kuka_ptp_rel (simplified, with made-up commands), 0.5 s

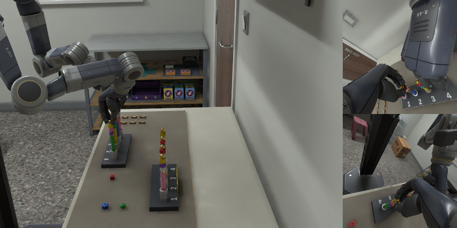R joints 26 41 -60 70 71 -101 -100, 412 -85 939, 0 0 -100, -68 73 0, 8, tips 15 34 125, 24 58 125, 6 57 126, -10 40 66, -21 39 60. L joints 14 10 -62 100 -24 -87 60, 412 26 939, 0 0 -100, -97 -23 0, 7, tips 15 -36 125, 24 -58 125, 6 -57 126, -10 -40 66, -21 -39 59. Torso joints 729. Base. Camera 631 -1271 1462, -1 92 -39, 100 0 -3

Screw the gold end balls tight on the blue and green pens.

R: PTP_REL {A1 11.47, A2 -14.22, A3 3.28, A4 15.09, A5 -12.63, A6 10.63, A7 26.24}
R: GRIP(0.0)
R: SET_thumb({thumb_x 1.6, thumb_y 11.9, thumb_z -4.1})
R: SET_index({index_x -0.8, index_y -3.6, index_z -1.7})
R: SET_middle({middle_x 0.0, middle_y -4.5, middle_z -2.5})
R: SET_ring({ring_x 0.0, ring_y 0.0, ring_z -2.6})
R: SET_little({little_x 0.1, little_y 0.0, little_z -2.7})
L: PTP_REL {A1 13.74, A2 -9.74, A3 6.49, A4 4.84, A5 20.48, A6 17.67, A7 -54.66}
L: GRIP(0.0)
L: SET_thumb({thumb_x 1.1, thumb_y -15.1, thumb_z -5.4})
L: SET_index({index_x -0.9, index_y 3.9, index_z -1.7})
L: SET_middle({middle_x -0.9, middle_y 6.3, middle_z -3.3})
L: SET_ring({ring_x 0.0, ring_y -0.4, ring_z -2.6})
L: SET_little({little_x -0.3, little_y -0.6, little_z -2.4})
